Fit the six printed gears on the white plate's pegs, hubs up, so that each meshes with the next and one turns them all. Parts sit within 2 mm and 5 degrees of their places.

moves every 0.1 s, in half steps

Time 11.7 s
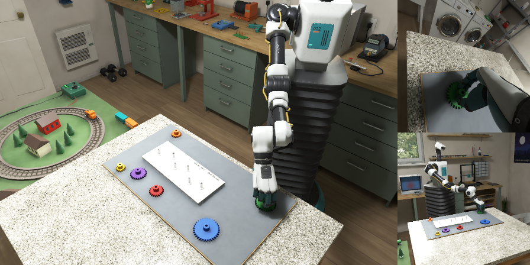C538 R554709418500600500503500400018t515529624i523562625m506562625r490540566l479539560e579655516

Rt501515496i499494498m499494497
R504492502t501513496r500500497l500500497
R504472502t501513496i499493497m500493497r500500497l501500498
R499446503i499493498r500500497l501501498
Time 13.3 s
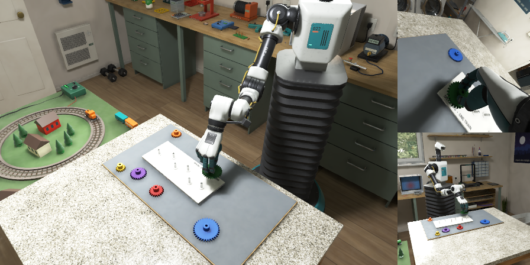C538 R506695445500600500452500412015t515531624i523561625m506561625r490542556l478542551e557666533

R404502558500532500500
R404502558500532500500
R419506551500526500500
R438506537501520502500
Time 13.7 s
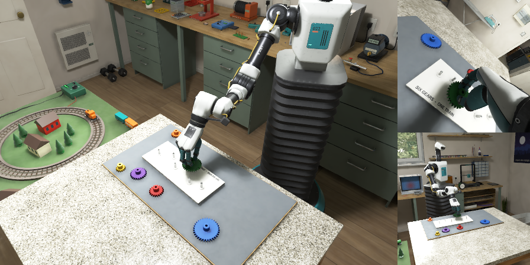C538 R488696456500600499436500423015t515531624i523561625m506561625r490542556l478542551e547666540

R467502520501512502500
hold
hold
R504496502
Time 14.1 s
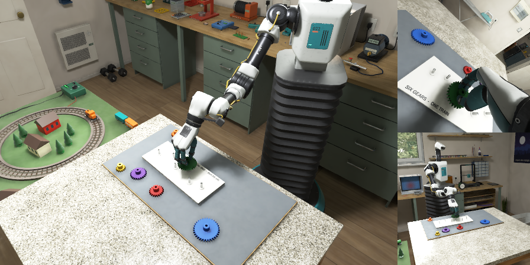C538 R485697457500600500433500426015t515531624i523561625m506561625r490542556l478542551e545665541

hold
R504496502497502499500
R507494503495506499500
R508498505495508499500
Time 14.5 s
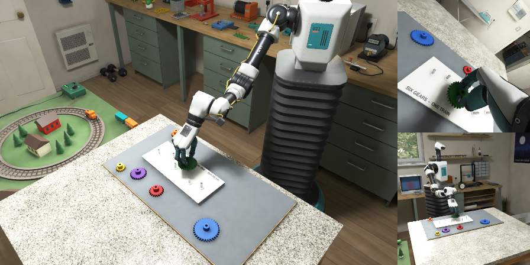C538 R486697457500600498431499427015t515531624i523561625m506561625r490542556l478542551e545666541

R508502505
R504510502
R503516501
R503522501
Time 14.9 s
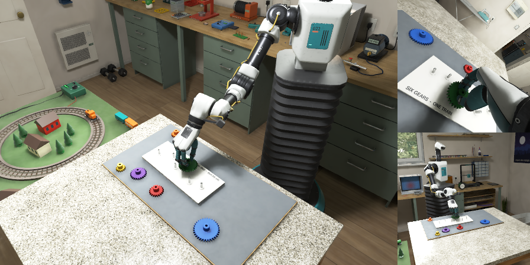C538 R486699457501600497430498428015t515531624i523561625m506561625r490542556l478542551e546667542

R504526502
R504522502
R504518502
R504510502
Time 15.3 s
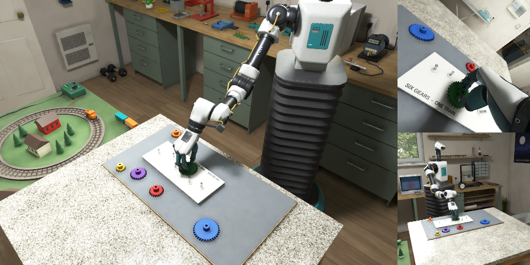C538 R486704457501600497430498428015t515532624i523561625m506561625r490542556l478542551e547668543

hold
hold
hold
Rt500506498i500496499m500497499
R504494502t500499500i500499500m500499500
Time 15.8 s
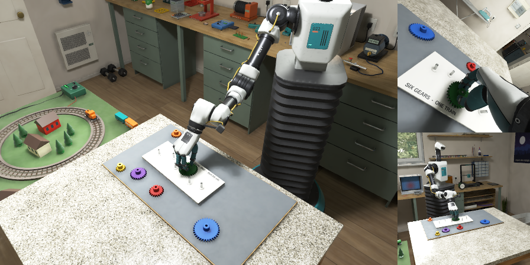C538 R486705457501600497430498428015t515531624i524561625m506562625r490542556l478542551e547668543

Rt500498500i500502500m500502500
Rt500496500i499504500m500504500
Rt500492500i500509499m500508499r500499502l500499501
R503496501t500494501i500508500m500508500l500500503
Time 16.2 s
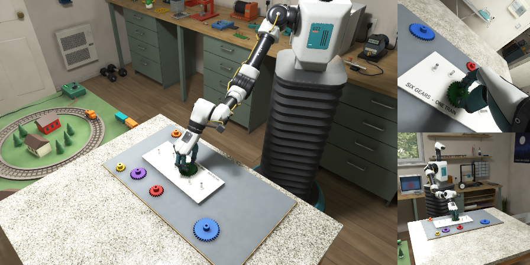C538 R486705458501600497430499428028t515525624i524568625m507568625r490541557l478541552e547668543

Ri500505500m500505500r500499506l500499504
Rt500499500m500501500r500499504
R503482501l501497504
R503462501r500500502l501498503
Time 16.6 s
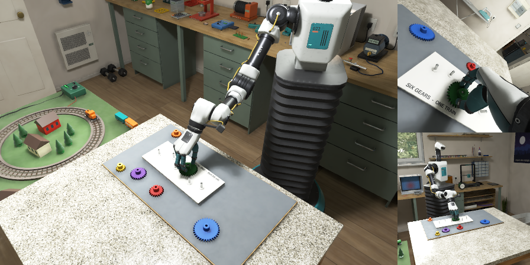C538 R486703457501600497430499428033t515523624i523571625m507571625r490540562l479539557e547668543

R498450513500502500500r500500502l501499503
R495458534500508500500r500500502
R487474564500518500500r500500502l500500502
R480484591500528500500r500500502l500500501
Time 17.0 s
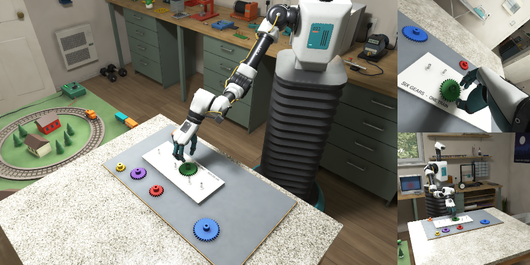C538 R485697463500600497426498432033t515523624i523571625m506571625r490540565l479539559e544669547

R474488609503534501500
R475490613503534501500
R475494613502534499500
R475496613502534499500
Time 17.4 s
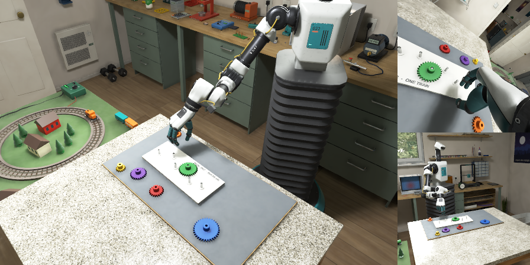C538 R480696485499600498413498451033t515523624i523571625m506571625r490540566l479539560e537672566

R474500609503534498500
R477500605503532498500
R478502595502528499500
R480502587503526501500
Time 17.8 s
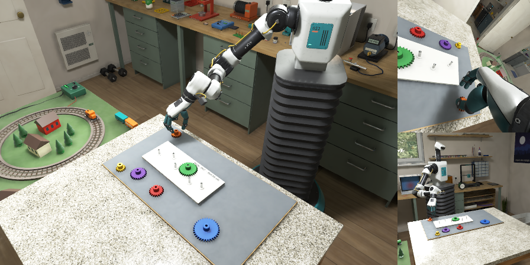C538 R474696505500600499404499471033t515523624i523571625m506571625r490540566l479539560e527665587

R484516570502522499500
R490538553502516499500
R494544532502510499500
R499528514
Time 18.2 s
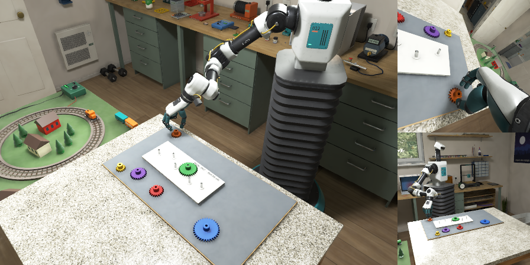C538 R472703517500600500402500483033t515523624i523571625m506571625r490540566l479539560e524660598

hold
hold
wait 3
R501498497
hold
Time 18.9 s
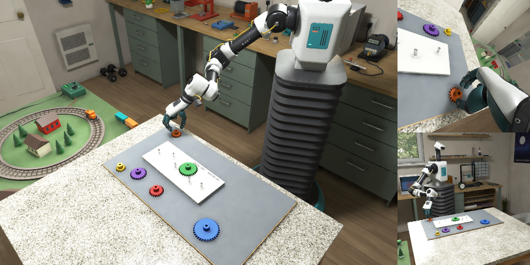C538 R472704517500600500402500483033t515523624i523571625m506571625r490540566l479539560e524660598

hold
hold
R502510499t500504500i500496500m500496500
R502522499
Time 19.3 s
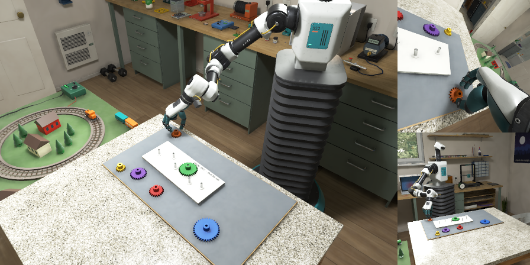C538 R471705517500600500402500482029t515525624i523569625m506569625r490540566l479539560e525661597

R502526499t500504500i500496500m500496500
R502516499t500503500i500496500m500496500
Rt500503500i500496500m500496500
Rt500503500i500495500m500496500
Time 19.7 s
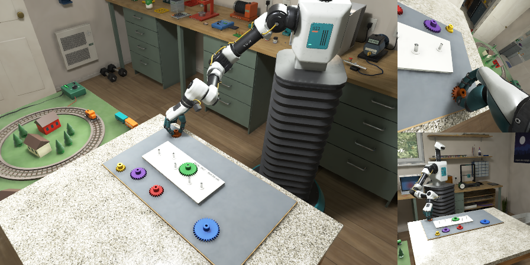C538 R471709517500600500402500483020t515529624i523564625m506564625r490540566l479539560e527664596

Rt500504500i500495500m500496500
Ri500495500m500496500
Rt500501500i500499500m499500500
Rt501506498i500498499m500498499r500500499l500500499
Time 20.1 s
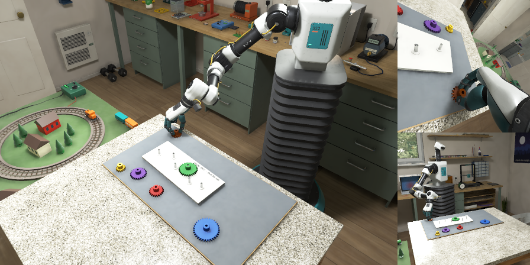C538 R471709517500600500402500483018t515529625i524561626m506562625r490540566l479539560e527664596

Rt501512497i499496498m500496498r500500497l501500497
R503484501t501514496i499494498m500494498
R503460501i499493498m500494497r500500497l501501497
R503438493500498500500t501513496i499492498m500492497r500500497l501500497
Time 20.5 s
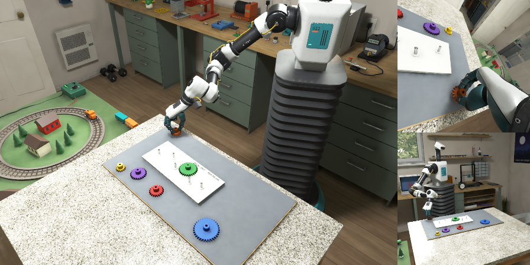C538 R471704517500600500402500482015t515532624i524561625m506562625r490540562l479539556e526662597

R509436483500496500500l500500498
R514448466500490500500r500500497l500500498
R520464448500486500500l500500498
R524478432500482500500r500501497l500501498
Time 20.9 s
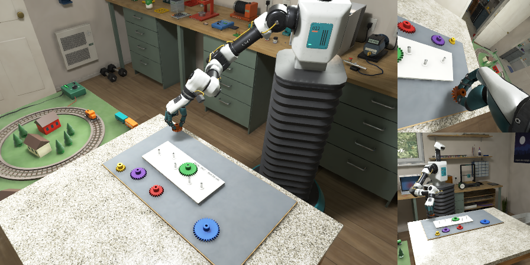C538 R474695509500600500403500475015t515532624i524560625m507562625r491540559l479539553e524661593

R526488423500478500500
R528492415500476500500
R533494408500474500500t502513496r499501499l500501499
R536494401499472503500
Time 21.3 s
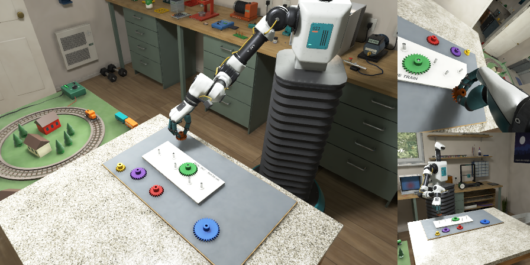C538 R479694492501600500408501460015t515531624i524560625m507562625r490541557l478541552e533670575

R538494396499470503500
R537494394498470501500m499493498r500501499l500501499
R538494393500470500500
R538496396500470500500
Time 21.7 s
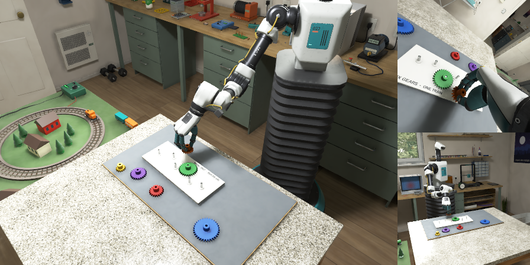C538 R486694471500600501419501442014t515532624i524560625m506561625r490542556l478542551e543672554

R539498397498468501500
R538498396498468501500
R539500395498470501500
R537500398498472501500
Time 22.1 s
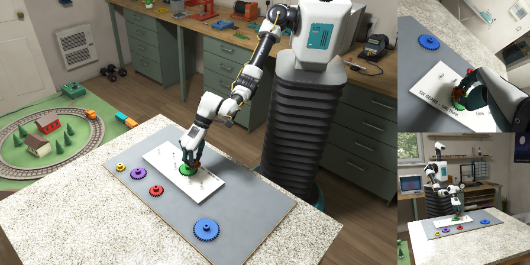C538 R493695450500600501433501426014t515532624i524560625m506561625r490542556l478542551e550665537

R535500407498472501500
R528500422498476501500
R523504442498484501500
R514506466498490501500
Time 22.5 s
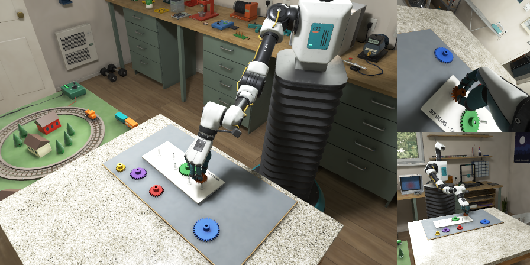C538 R499696436500600500444500417014t515532624i524560625m506561625r490542556l478542551e554655524

R508502486
hold
hold
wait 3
R502496503
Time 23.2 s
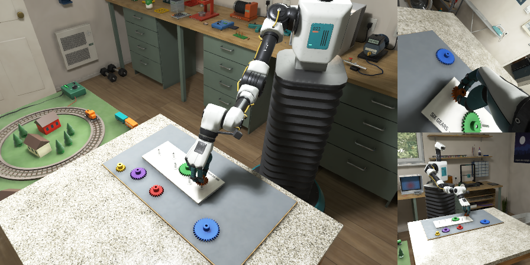C538 R499697435500600500445500416014t515532624i524560625m506561625r490542556l478542551e555654523

R503496505
hold
R502496503
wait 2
R503500501498502501500
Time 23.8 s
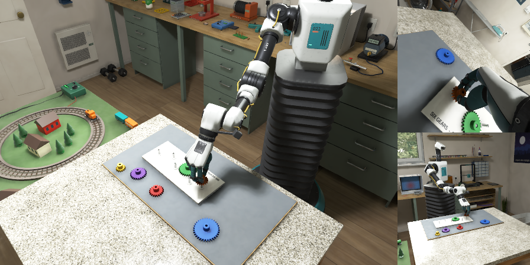C538 R499697435500600500445500416014t515532624i524560625m506561625r490542556l478542551e554654523

R503506501498506504500
R504514502498504504500
R504520502
R502524503
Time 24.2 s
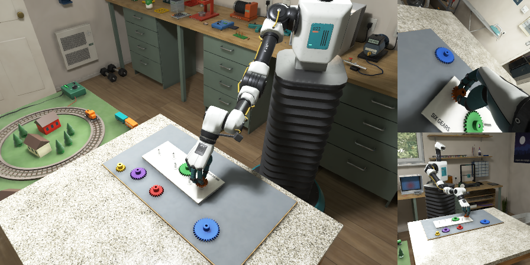C538 R499699435498600499443498418014t515532624i524560625m506561625r490542556l478542551e555655524

R502526503
R503520501
R503514501
R503504501
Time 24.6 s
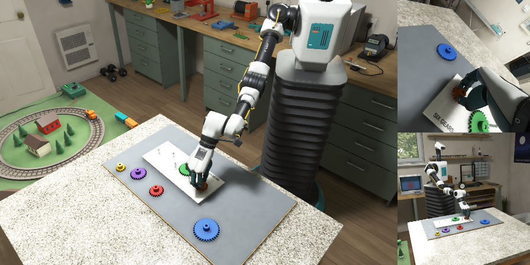C538 R499704435498600499443498418014t515532624i524560625m506561625r490542556l478542551e556655524

hold
hold
Rt500507498i499496498m500497498
R502494503t500499500i500499500m500499500
Rt500498500i500502500m500502500
